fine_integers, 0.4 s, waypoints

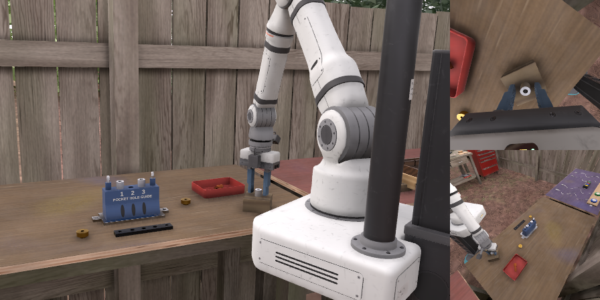R 427 -194 58, -1 0 -100, -99 -16 0, 39. Base. Camera -348 886 469, 63 -75 -21, -76 -65 3
42700,-19405,5807,-23949,20330,117,3894,0,0,0

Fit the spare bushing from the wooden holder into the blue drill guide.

42699,-19370,5826,-23951,20327,107,894,3,0,0
